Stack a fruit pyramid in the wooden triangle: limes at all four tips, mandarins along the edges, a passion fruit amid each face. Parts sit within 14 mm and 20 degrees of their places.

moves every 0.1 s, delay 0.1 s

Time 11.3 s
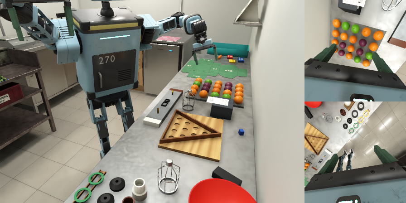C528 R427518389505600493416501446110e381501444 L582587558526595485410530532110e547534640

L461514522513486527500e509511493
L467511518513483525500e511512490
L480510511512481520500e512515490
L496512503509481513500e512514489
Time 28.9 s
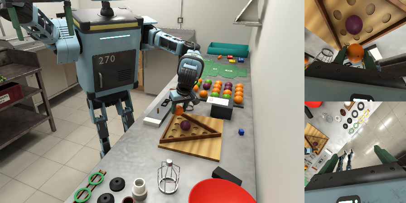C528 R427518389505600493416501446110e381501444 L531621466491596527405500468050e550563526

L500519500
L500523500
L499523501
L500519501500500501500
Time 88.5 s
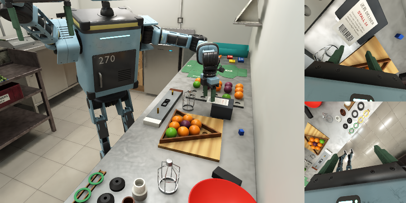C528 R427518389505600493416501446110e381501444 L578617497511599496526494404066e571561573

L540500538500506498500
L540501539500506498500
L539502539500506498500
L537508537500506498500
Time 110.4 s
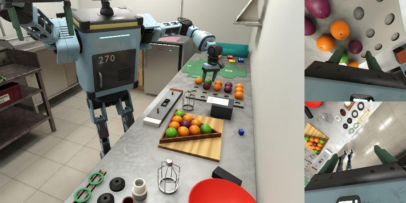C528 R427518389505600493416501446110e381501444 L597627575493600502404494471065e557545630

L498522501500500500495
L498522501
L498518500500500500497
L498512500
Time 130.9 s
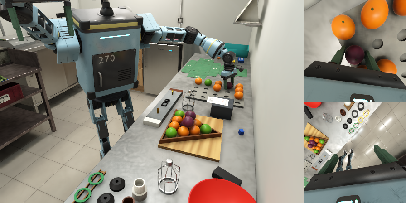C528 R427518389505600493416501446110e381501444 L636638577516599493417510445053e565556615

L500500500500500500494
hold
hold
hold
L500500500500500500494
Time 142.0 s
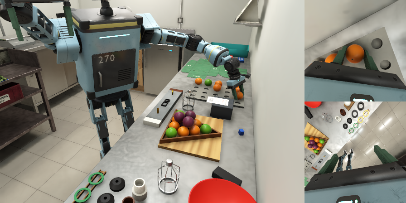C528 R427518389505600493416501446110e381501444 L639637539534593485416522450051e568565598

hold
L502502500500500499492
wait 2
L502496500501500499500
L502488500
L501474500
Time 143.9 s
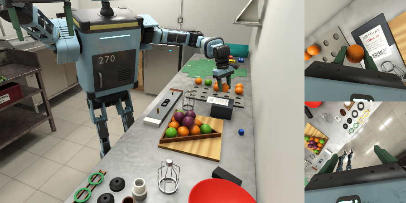C528 R427518389505600493416501446110e381502443 L602613513521597490410515459050e571560593

L454498470503503504500
L455497470503503504500
L455497470503502505500e498503467
L454497470502502505500
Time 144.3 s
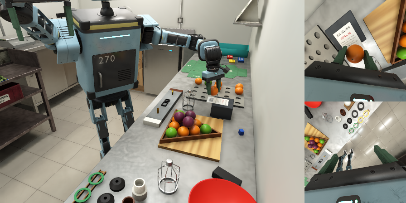C528 R427518389505600493416501446110e381502443 L582612500515599494408511463050e571563580

L455497470502503504500
L454499471503503505500
L455498470502502504500
L456498470502502504500
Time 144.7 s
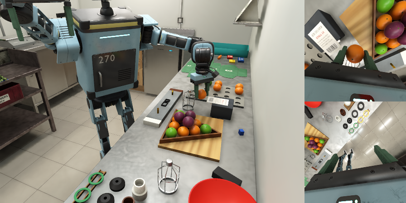C528 R427518389505600493416501446110e381501444 L559611486507600497406506468050e567566560

L457500471502503504500e487502462
L463504476501502503500
L470507480501501502500
L479508487501501502500
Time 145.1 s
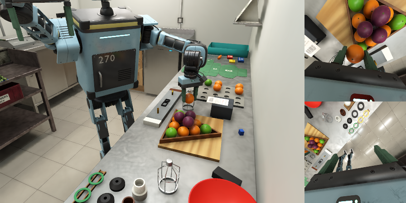C528 R427518389505600493416501446110e381501444 L544611475502600500404502470050e563567549

L488505492
L495503497
hold
L500500500
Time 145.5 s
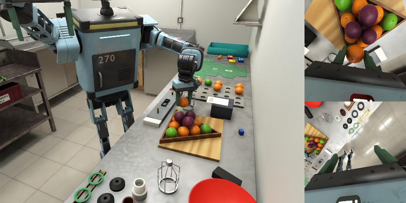C528 R427518389505600493416501446110e381501444 L537614471501600501404501471050e560568543

hold
hold
L500503500
L500509499
L500517499
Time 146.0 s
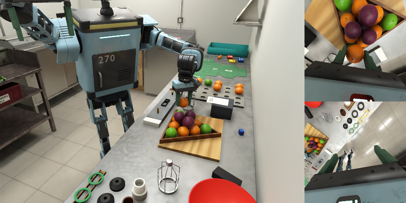C528 R427518389505600493416501446110e381501444 L538614471501600500404501471050e560569543

L499521499
L499521499
L500517499
L500512499499500501500
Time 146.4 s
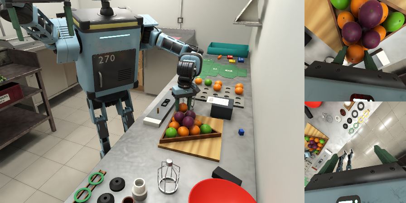C528 R427518389505600493416501446110e381501444 L537623471501600501404501471050e558573544

L500507500500500501516
L501503500500500500500
L500502500
hold
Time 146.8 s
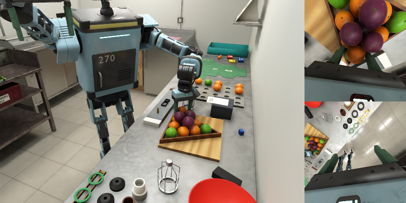C528 R427518389505600493416501446110e381501444 L538626470500600500404500471066e558574544

hold
hold
L500494500
L500487500
L501474500
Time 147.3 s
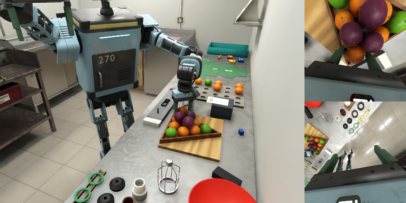C528 R427518389505600493416501446110e381501444 L538626470500600500404500471066e558574544

L503465504e507482501
L513467517500499500500
L524476532500498500500
L531482540
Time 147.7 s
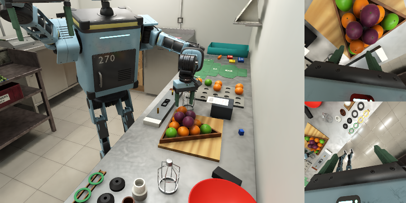C528 R427518389505600493416501446110e381502444 L540613473500600500404500471066e561568546

L532486542500498500500
L532489542501498500500
L532490542501498500500
L533493543501498501500
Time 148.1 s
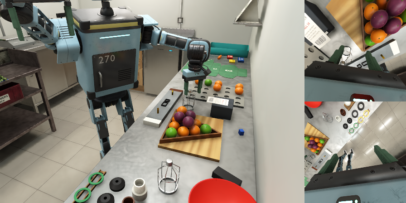C528 R427518389505600493416501446110e381502444 L555606493501600500405500468066e570563570

L533498543500498501500e505488548
L533504543500497500500
L532507543
L531511542501498500500
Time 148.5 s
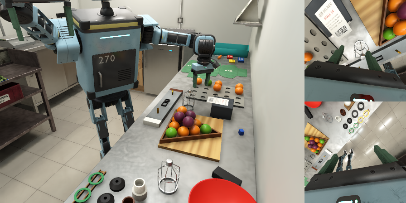C528 R427518389505600493416501446110e381502443 L568605510500600500406500465066e571560586

L532513542501497500500
L532514542500497500500
L532513542500498500500
L532513542500498500500
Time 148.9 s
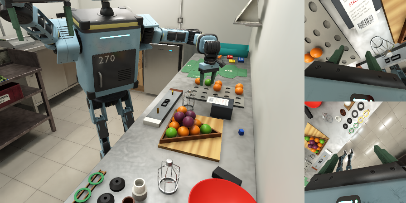C528 R427518389505600493416501446110e381502444 L581610528500600500408500461066e569557604

L532514542500498500500
L532514542500497500500
L532514542
L531514542500498500500
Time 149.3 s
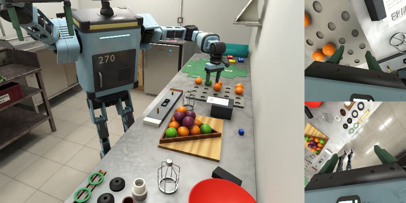C528 R427518389505600493416501446110e381502444 L595616546500600500409500458066e565552616

L530514540501498500500
L526513535
L522511528500499499500
L514508519
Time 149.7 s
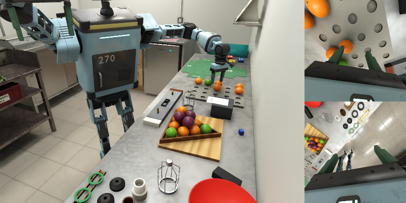C528 R427518389505600493416501446110e381502444 L609623565500600500410500456066e562549622

L508505512500499500500
L504502506
hold
hold
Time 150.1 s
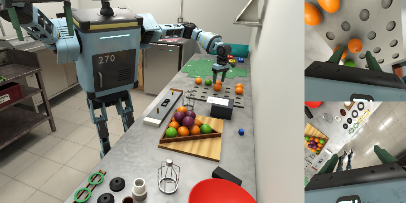C528 R427518389505600493416501446110e381502444 L613624569500600500411500455066e562549622

hold
hold
L500505499
L500510499500500500497
L499518500
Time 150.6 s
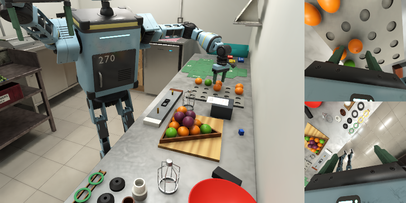C528 R427518389505600493416501446110e381502444 L613626569500600500411500455065e562549622

L499523500500500500495
L500523499
L500519499500500499497
L500513500
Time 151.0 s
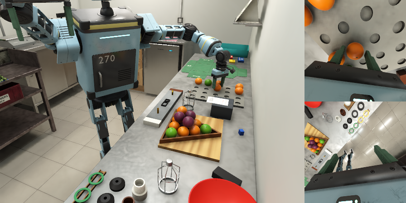C528 R427518389505600493416501446110e381502443 L613635569500600500411500455057e563552620

L499508500
L500504500
hold
hold
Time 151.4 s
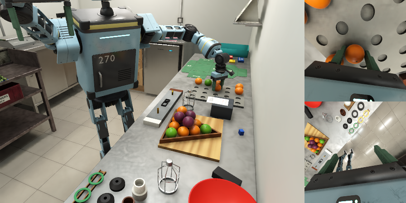C528 R427518389505600493416501446110e381502444 L613638569501600500411501455057e563553619

L500500500500500500492
hold
L500500500500500500492
L500500500500500500492
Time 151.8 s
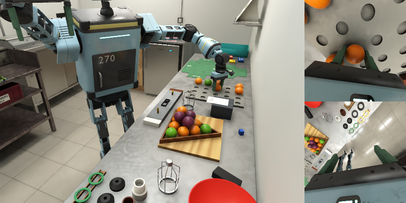C528 R427518389505600493416501446110e381502444 L613638569501600500411501455053e563553619

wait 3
L500499500500500500492
hold
hold
L500494500
L500487500
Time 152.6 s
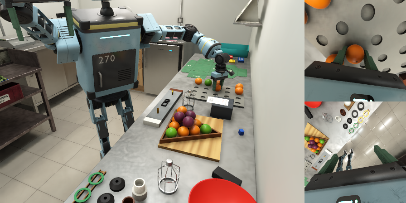C528 R427518389505600493416501446110e381502444 L613637569501600500411501455050e563553619

L501474500
L500464497500499500500
L495462488500497500500
L488467475500495501500
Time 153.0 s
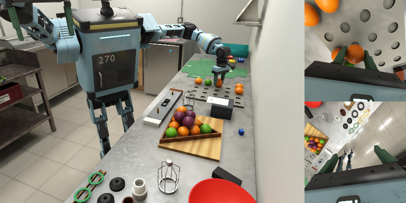C528 R427518389505600493416501446110e381502444 L612625568501600500411501454050e562550621

L483478463500494501500
L479488455500494500500
L477493451500493500500
L477493451500493500500e511511473
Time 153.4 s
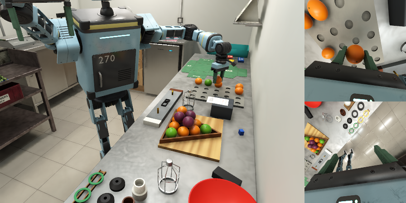C528 R427518389505600493416501446110e381502443 L604617552500600500416500446050e564551617

L476493451500493500500
L477492451500492500500
L477493452500492500500
L477493452500492500500
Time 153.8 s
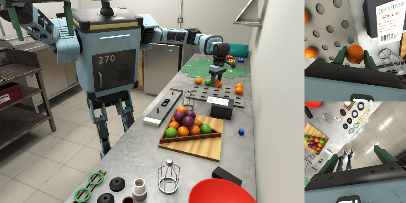C528 R427518389505600493416500446110e381502444 L594614530500600500423500437050e568557604

L476495452500492500500
L477495452499491500500
L477496452499491500500e502506457
L477496451500492500500e499504454
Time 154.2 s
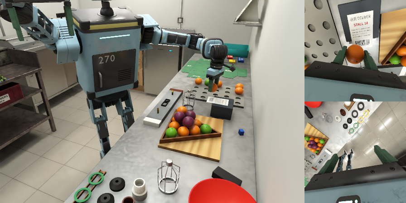C528 R427518389505600493416500446110e381502444 L584612510500600500431500427050e571562587

L477496452500492500500e496505453
L477496452499492500500e494504453
L477496452499492500500
L476496451500493500500
